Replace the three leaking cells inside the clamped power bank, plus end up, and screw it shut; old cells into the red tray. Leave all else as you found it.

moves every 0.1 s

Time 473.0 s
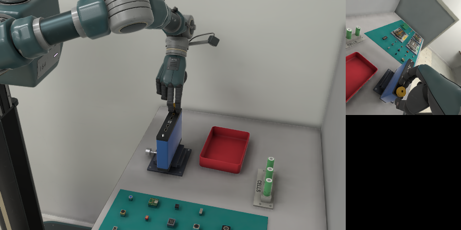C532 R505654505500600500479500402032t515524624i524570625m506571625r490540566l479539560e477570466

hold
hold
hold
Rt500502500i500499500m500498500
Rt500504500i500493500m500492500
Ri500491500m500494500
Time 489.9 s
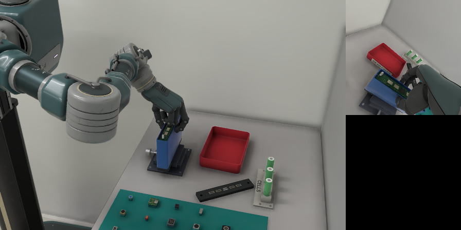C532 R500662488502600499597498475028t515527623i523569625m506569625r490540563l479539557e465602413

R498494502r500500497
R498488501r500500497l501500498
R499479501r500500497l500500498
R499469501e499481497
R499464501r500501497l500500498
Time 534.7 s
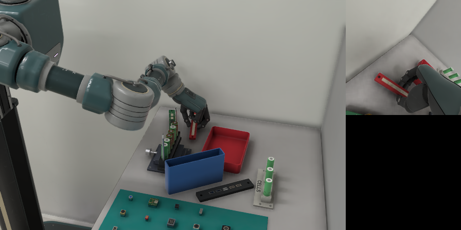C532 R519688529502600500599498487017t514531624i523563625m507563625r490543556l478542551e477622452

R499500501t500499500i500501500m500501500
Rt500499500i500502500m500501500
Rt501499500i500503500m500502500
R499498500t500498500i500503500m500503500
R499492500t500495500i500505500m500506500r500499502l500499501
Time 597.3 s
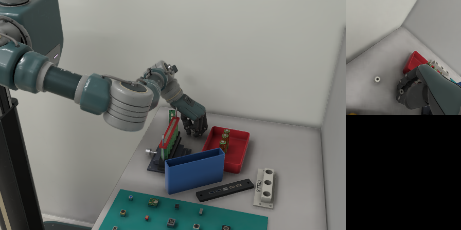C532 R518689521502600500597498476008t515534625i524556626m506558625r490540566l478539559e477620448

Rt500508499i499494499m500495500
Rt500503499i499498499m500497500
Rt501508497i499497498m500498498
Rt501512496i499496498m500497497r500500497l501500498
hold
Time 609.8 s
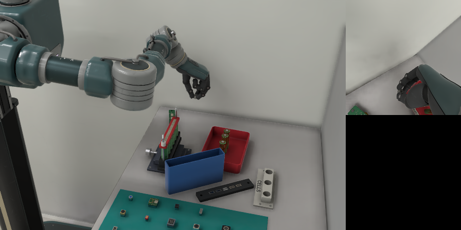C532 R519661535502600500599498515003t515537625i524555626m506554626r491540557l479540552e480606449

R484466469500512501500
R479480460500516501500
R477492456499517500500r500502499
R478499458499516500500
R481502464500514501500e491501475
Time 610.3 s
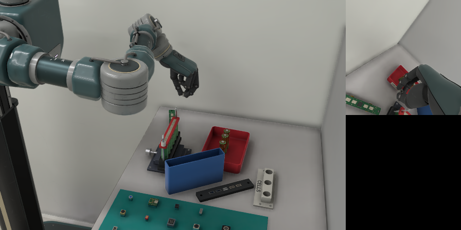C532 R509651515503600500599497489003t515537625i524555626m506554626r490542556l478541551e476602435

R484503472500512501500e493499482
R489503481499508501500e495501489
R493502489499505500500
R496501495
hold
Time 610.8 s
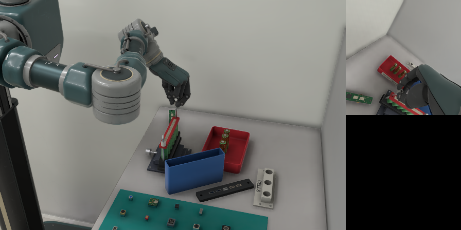C532 R504652505502600500597498475003t515537625i524555626m506554626r490543556l478541551e474602428

R499500501
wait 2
R499501501
R500503501
R500503501
R499502501
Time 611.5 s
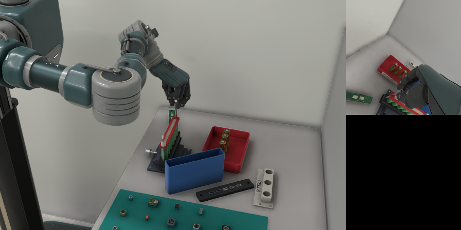C532 R504653505502600500597498476003t515537625i524555626m506554626r490543556l478541551e474603428

R499502501
R499502501
R499502501
R499503501
R499504501
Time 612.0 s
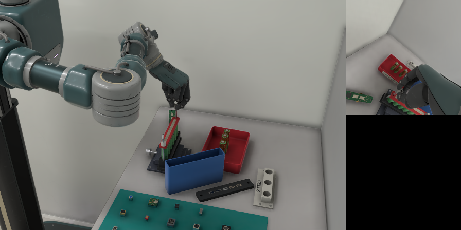C532 R504654505502600500597498476003t515537625i524555626m506554626r490543556l478541551e473604428

R499504501t498510497l500501500
R500505501
R500505501
R499505501
R499505501
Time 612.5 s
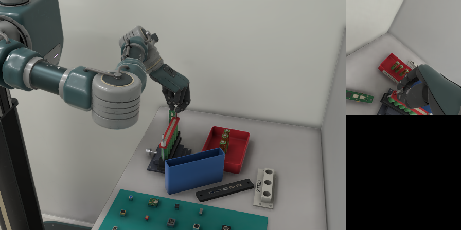C532 R504657505502600500597498476003t514537625i524554626m506554626r490543556l478542551e473605428

R499506501
R499506501
R499505501
R499505501
R499505501
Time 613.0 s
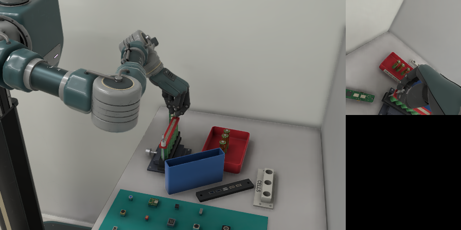C532 R504660505502600500597498476003t514537625i524554626m506554626r490543556l478542551e473607428

R499506501
R500506501
R500505501
hold
hold
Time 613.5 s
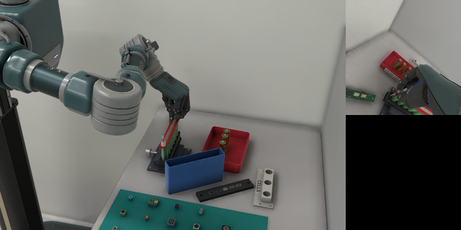C532 R504663505502600500597498476003t514537625i524554626m506554626r490543556l478542551e473609428

R499500501
Rt500510497i498495498m500494497
Rt500507498i499496499m500496498
R499500502t500502499i500499499m500499499
Rt500499500i501500500m500501500
Rt500499500i500502500m500501500
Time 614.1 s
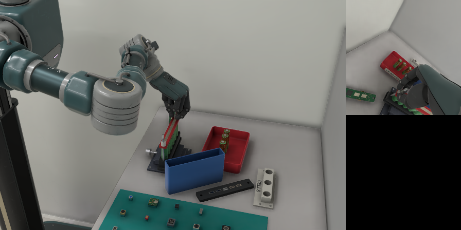C532 R504663505502600500597498476005t515535625i524555625m506555626r490543556l478542551e473609429

Rt500499500i500502500m500502500
Rt500498500i500503500m500503500
R499499500t500495500i500506500m500507500r500499501l500499501
R499493500t500491500i500511500m500511500r500497503l500500503e501492501
R499484501t500487499i499515500m500514499r500498506l500499504
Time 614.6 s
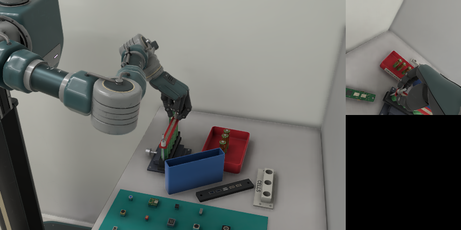C532 R504662505502600500597498476017t515530625i524562625m506563626r490541557l478542552e473607428

R499472502t500490499r500500505l501498506
R499463503r500500503
R498464508500498500500m501502500r500500502l500499502
R497473515500496500500t501500500r500500502l500500502
R497501522499494500500r500500502
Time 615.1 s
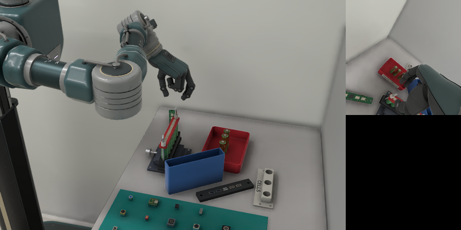C532 R504646508502600500598498478038t515520624i523573626m506573625r490540563l478540558e475599430

R497529528499493501500r500500502e507514518
R497543530500492500500r500500502l501499501e506520520
R497544530500492500500e505521520
R496544529500492500500
R496543529501492500500
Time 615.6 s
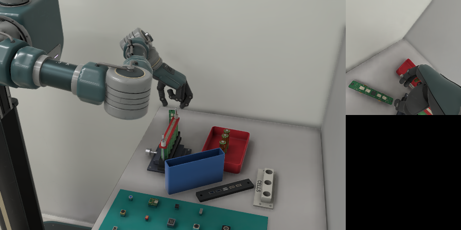C532 R503665523501600499600499493038t515521624i523573626m507573625r490541566l479539560e478609442

R496539526501492499500
R497532521500493499500
R497522515500496500500e500510512
R498514510500498500500
R499507505
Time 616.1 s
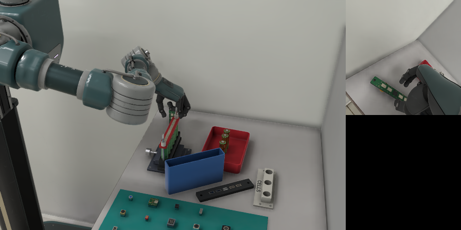C532 R501681533501600500600499503038t515521624i523573626m507573625r490541566l479539560e478618450

hold
hold
hold
R499507501
R499514501500499500500
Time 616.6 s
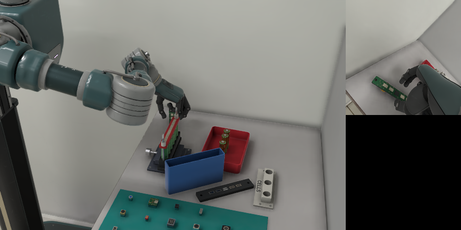C532 R501682533502600500600498503038t515521624i523573626m507573625r490541566l479539560e478619450

R499516501
R499513500
R499507501
hold
hold
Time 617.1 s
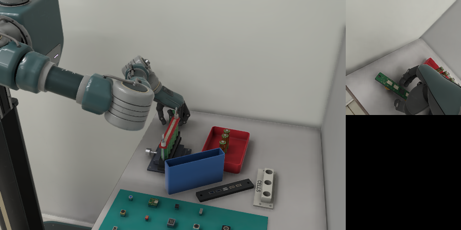C532 R501688533501600500600499504038t515521624i523573626m507573625r490541566l479539560e477622451

hold
Rt500505500i500494500m500495500
Rt500510500i500488500m500489500
Rt500511500i500488500m500488500
Rt500501500i500498500m500499500
Rt500507499i500497499m499498499r500500499l500501498
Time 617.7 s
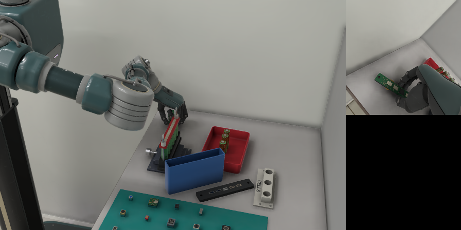C532 R501688533501600500600499504021t515528624i524564626m507564625r490541566l479539560e477622451

Rt501513496i499494497m499495497r500500497l500500497
Rt501517495i499491497m499491497l501500497
Rm500492497r500500497l501500497
R499498500i499491498r500500497
R499494500l500500498
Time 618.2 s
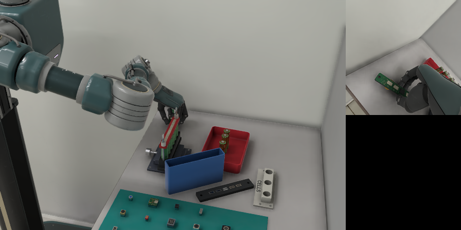C532 R501687533501600500600499504017t515531624i524562625m506563625r490540561l479539555e477622451

R500492501r500500497l500500498
R500491501
R499493501r500501497l500501498e502493499
R499496500
hold
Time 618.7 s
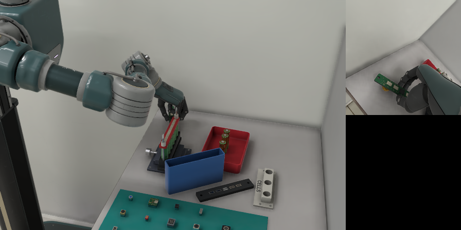C532 R501684533501600500600499504017t515531624i524562625m506563625r490541557l479540552e478619450

Rr499501498l500501499
hold
R499497500
R499490500t502515495r500502499l500501499
R499480500
R500469500
R499460499e504477496
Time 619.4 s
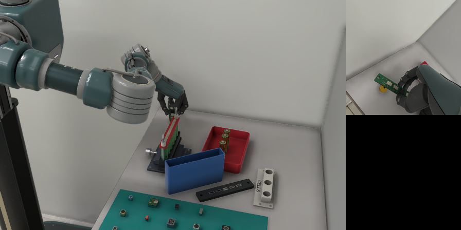C532 R501676533502600500600499504017t515531624i524562625m506563625r490543556l478542551e478616449

R499454497500501500500e504473495
R498451493500502500500e502475492
R498452488500503500500e500476489
R498458478499505500500e498477482
R498468466498507500500e495480475
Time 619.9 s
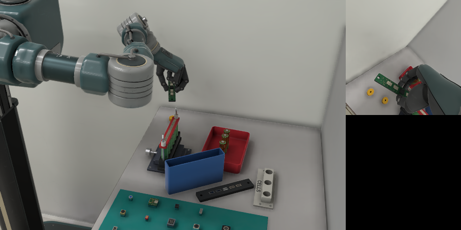C532 R501652527502600500600498499017t515531624i524562625m506563625r490543556l478542551e479602444

R498479457498509500500e491487467
R497489453498510500500e488493464
R497498452498510500500e486497464
R497507453498510500500
R498510458498509500500
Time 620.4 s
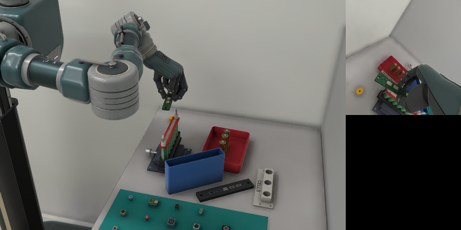C532 R500647501502600497598498481017t515531624i524562625m506563625r490543556l478542551e472599425

R498512466498508501500
R498512475498506501500
R498509484499504500500
R499505491499502500500
R499502497499501500500
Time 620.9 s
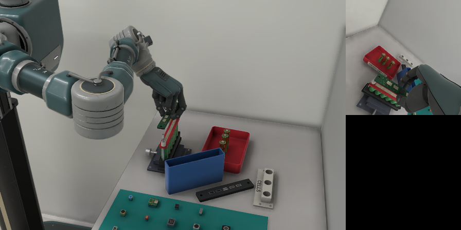C532 R499652488500600495596498472017t515531624i524562625m506563625r490543556l478542551e467602416

hold
hold
hold
R499501502500499499500
R499504502
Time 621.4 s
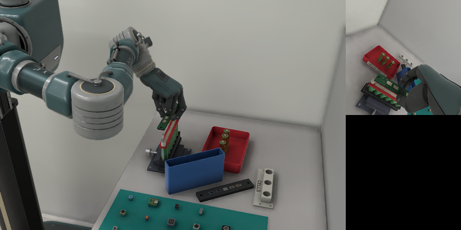C532 R499653488501600494596497472017t515531624i524562625m506563625r490543556l478542551e467602416

R499505502
R499505501e499499499
R499504501500501500500
R500502501500503500500
R501502501500503500500
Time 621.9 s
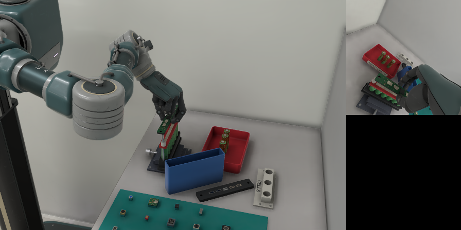C532 R499655488501600494595497470017t515531624i524562625m506563625r490543556l478542551e467603416

R501502501500503499500
R499503501501501499500
R498503501502499499500
R498503500503498499500
R499503500
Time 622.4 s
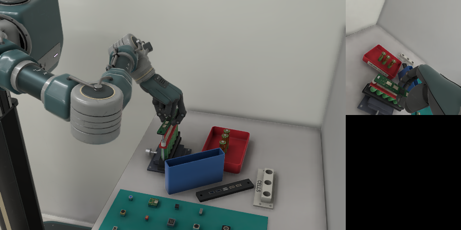C532 R499657488503600498595497470017t515531624i524562625m506563625r490543556l478542551e466604415

R500502501501498500500
R501502501501497500500
R501501500501497500500
R501500500501497500500
R500501501501499499500
